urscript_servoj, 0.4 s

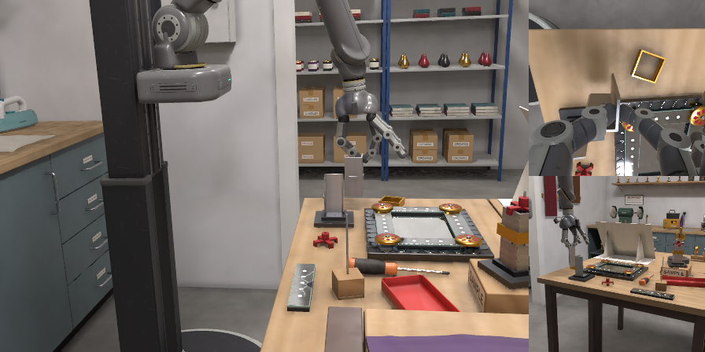R joints 15 40 19 121 -49 22 41, 534 8 153, 11 -2 -99, 99 -10 11, 0, tips 0 -12 175, 30 107 170, 0 9 178, -30 107 170. Torso joints 918. Camera 454 -1507 485, -12 96 -25, 99 11 -4
servoj([0.2691, 0.7010, 0.3323, 2.1185, -0.8617, 0.3780, 0.7134])
rq_move(255)
set_thumb([0.000, -0.012, 0.175])
set_index([0.030, 0.107, 0.170])
set_middle([0.000, 0.009, 0.178])
set_ring([-0.030, 0.107, 0.170])
set_torso([0.918])

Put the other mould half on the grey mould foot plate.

servoj([0.5430, 0.6977, 0.4392, 2.0886, -0.8547, 0.4584, 0.4223])
set_thumb([0.000, 0.006, 0.167])
set_index([0.030, 0.099, 0.175])
set_middle([0.000, -0.018, 0.163])
set_ring([-0.030, 0.099, 0.175])
